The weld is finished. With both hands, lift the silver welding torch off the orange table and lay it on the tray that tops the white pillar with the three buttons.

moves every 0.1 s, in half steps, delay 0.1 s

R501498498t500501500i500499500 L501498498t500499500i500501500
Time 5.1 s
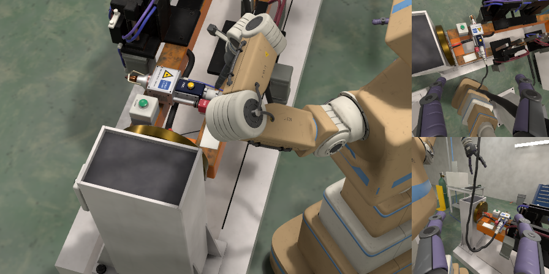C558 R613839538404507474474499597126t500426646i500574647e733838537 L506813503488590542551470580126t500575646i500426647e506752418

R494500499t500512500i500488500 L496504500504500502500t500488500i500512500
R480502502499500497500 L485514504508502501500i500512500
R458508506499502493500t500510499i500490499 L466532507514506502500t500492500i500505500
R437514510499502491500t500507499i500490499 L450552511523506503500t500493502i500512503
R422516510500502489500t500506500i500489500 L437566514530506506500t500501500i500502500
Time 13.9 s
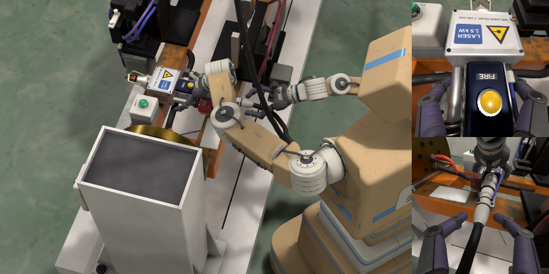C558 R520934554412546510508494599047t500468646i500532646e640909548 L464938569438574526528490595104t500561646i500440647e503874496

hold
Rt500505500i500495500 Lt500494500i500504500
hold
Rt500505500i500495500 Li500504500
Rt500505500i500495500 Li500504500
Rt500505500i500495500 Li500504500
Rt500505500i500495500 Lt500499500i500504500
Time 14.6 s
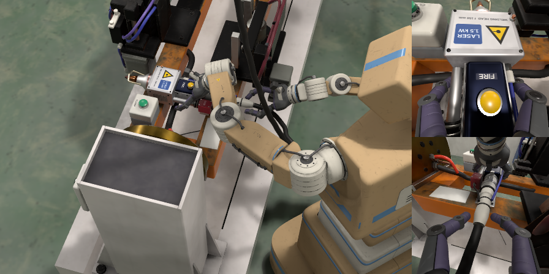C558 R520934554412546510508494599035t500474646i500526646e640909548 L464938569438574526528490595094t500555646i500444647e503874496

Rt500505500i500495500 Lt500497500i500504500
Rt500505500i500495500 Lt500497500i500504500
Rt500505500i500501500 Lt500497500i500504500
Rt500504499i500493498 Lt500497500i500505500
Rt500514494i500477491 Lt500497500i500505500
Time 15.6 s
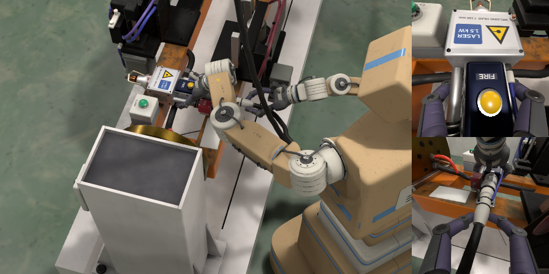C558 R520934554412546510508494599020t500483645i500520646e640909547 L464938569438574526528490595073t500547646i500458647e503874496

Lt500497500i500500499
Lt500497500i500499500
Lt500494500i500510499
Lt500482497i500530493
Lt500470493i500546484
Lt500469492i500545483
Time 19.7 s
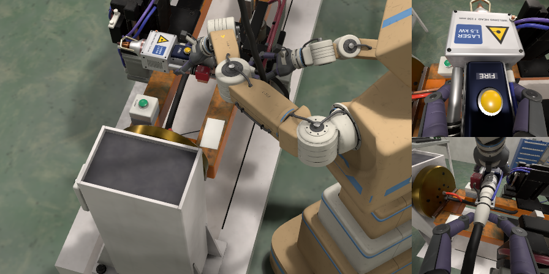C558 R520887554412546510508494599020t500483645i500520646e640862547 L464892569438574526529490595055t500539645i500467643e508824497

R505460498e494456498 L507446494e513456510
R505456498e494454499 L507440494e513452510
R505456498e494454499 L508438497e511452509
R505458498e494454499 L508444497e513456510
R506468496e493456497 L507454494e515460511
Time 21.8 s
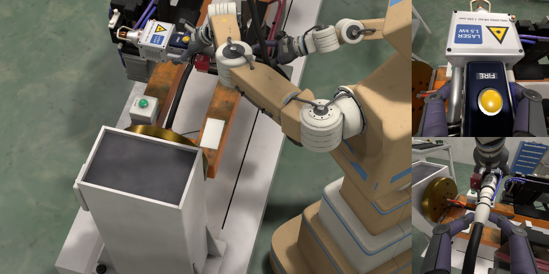C558 R520874553412546509507494600020t500484645i500520646e640841553 L464879567438574525527490596055t500539645i500468643e509810496

R514488447502488501500 L512472422498488499500
R516490437502486501500 L513476410499486497500
R516492433500486500500 L513478403499486497500
R515494435499486502500e498502495 L514478406498486499500e474474476
R514496438499484502500 L515480410496486498500e482430490
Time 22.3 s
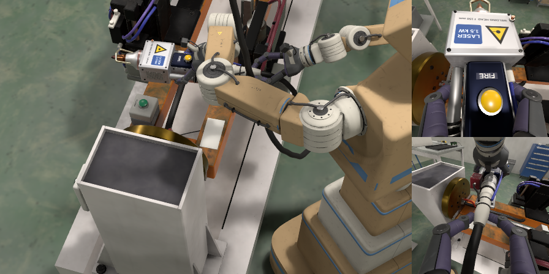C558 R523872537411546500496494600020t500483645i500520646e642844552 L466877545435574520517489598055t500539645i500467643e497811484

R516496437500484500500 L515482404496484498500e485416494
R514496432500484500500 L514484397496482498500e490428489
R511498429500484500500 L512484392494482498500e492440483
R510500430500484500500 L510484396494482498500e495450487
R510504430500484500500 L512488396494482498500e497458488
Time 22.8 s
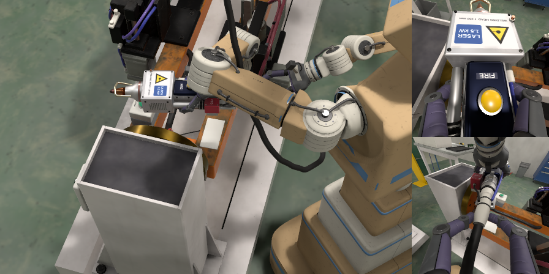C558 R526872516412546486481494598020t500483645i500520646e642845549 L469877516433574510502489599055t500539645i500467643e492792479

R511506435500484500500 L513490399496484498500e496468485
R510506437499486502500 L513492403496484498500e494478484
R509510439499486502500 L512496407496484500500e496486489
R508514447500486500500 L511500418496486500500e494492489
R507518453500488500500 L511502429496488498500e496498489
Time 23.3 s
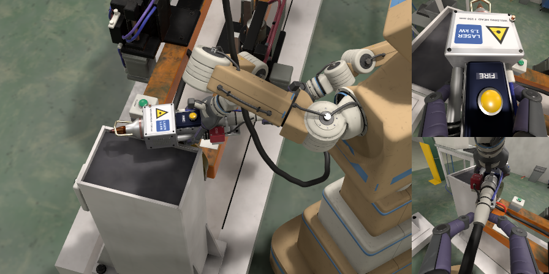C558 R528875500414545475470494595020t500483645i500520646e640847545 L471880494433574502490489599055t500539645i500467643e492788476

R506516461500492500500e485500489 L510502441496490498500e495508491
R505518474500494500500e486496492 L508502456496492498500e495514491
R505516485 L506500472e496512494
R506510492500496500500 L505496483496496498500e496508494
R504506495 Le495504491
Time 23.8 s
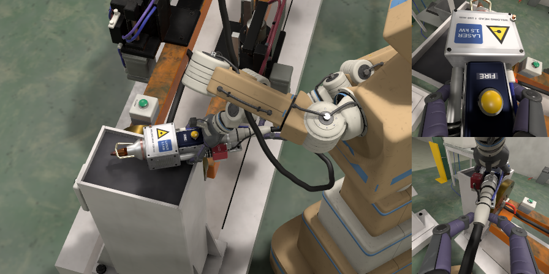C558 R528880493416545471464494593020t500484645i500520646e638848542 L471885483432574497485489598055t500539645i500468643e491791476

R504502495
hold
hold
L505494493
hold
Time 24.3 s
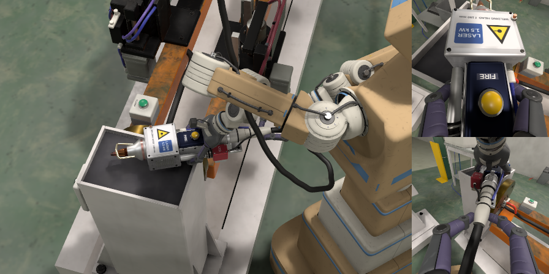C558 R528881493416545470464494593020t500484645i500520646e638848541 L472885482433574497484490598055t500539645i500468643e491791475

hold
hold
hold
hold
hold
Rt500522489i500465483
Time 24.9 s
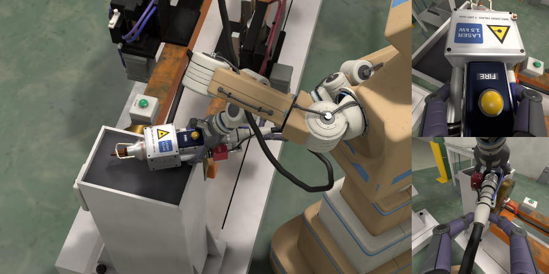C558 R528881493416545470464494593020t500484645i500520646e638848541 L472885482433574497484490598055t500539645i500468643e490791475

Rt500508497i500487496
Rt500499500i500501500
Rt500497500i500502500
Rt500494500i500504500
Rt500482501i500516500
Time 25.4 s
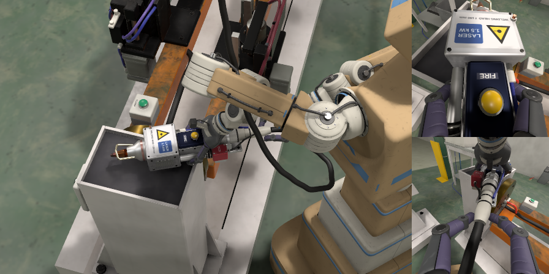C558 R529881492416546470463494593024t500482645i500523646e638848541 L471885482433574497484490598054t500540645i500469643e490791475

Ri500517500
Ri500509500
Rt500496500i500502500
hold
R504494502
R507486503
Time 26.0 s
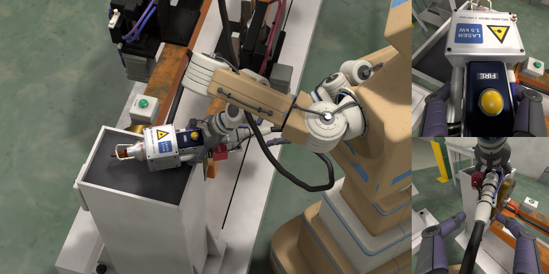C558 R529881492416546470463494593055t500465646i500536646e638848541 L472885482433574497484490598054t500540645i500469643e490791475

R512476503 L505492493
R522466510 L501492494498502499500
R532460516 L493494491499504497500
R540462524 L484494487499506493500
R543468527e530490537 L476496485498510490500
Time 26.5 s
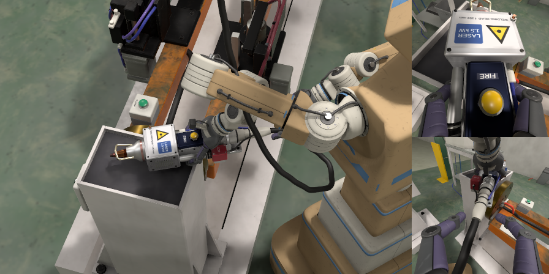C558 R534874496416545470463494593055t500464646i500536646e643847548 L471885481434575499486489598054t500540645i500469643e488791469

R544474530e535488539 L466498483498514488500e464502382
R546480535e541492537 L462500482498516488500e468514358
R549484538e546494535 L455502478497520492500e484524351
R550488537e547492533 L450502479496522494500e499530360
R548492536e546490531 L447498481499522497500e512532370
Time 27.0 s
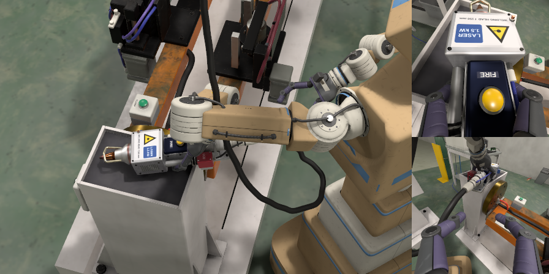C558 R545868504416546470463494593055t500464646i500536646e651846556 L462886478440579507498490599053t500540645i500470643e482793441

R542494533e542490525 L447494481500522500500i500536488e522532388
R531496524e532492516 L447494481499522502500e527530407
R521498516e521494511 L443494480499522502500
R512498507 L440492483501520503500
L442492488502516501500
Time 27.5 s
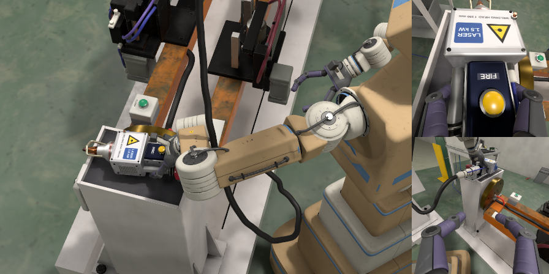C558 R554868512416546470463494593055t500464646i500536646e662844562 L448887473442579518518491598053t500540645i500470643e488800412

L445494496501510503500
L455498503501506507500
L463498506501504507500
L466500507501502507500
L471500507
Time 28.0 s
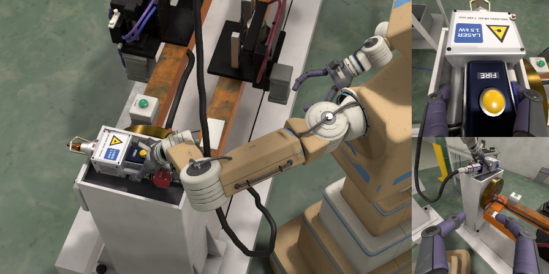C558 R555867512416545470463494593055t500464646i500536646e662844562 L436888472440576525528490595053t500540645i500470643e489801409

L479498504498498504500
hold
hold
hold
hold
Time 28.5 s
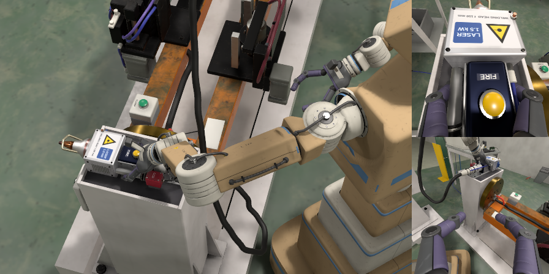C558 R554868513416546470463494593055t500464646i500536646e662844562 L431889474438574526528490595053t500539645i500470643e488801412

hold
hold
R507498499
R507500499
hold
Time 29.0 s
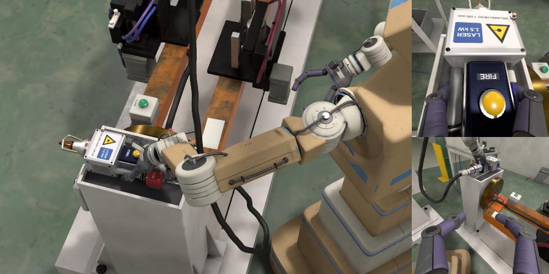C558 R555868512416546470463494593055t500464646i500536646e663844562 L431889474438574526528490596053t500539645i500470643e488801411

hold
hold
L502498501t500485498i500520496
Lt500499500i500501501
Lt500502500i500499501
